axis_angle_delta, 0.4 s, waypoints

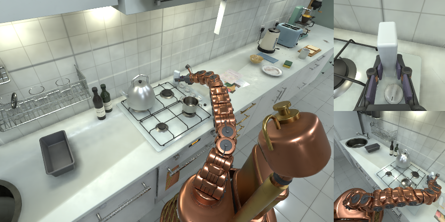R 277 -790 970, 80 -41 -44, -46 -89 0, 23. Camera 267 476 1833, 4 -72 -69, -99 -11 5

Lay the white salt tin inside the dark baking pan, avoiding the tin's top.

position: -0.1 0.4 5.9; rotation: -0.20 0.06 0.98 0.3; gripper: 0.1
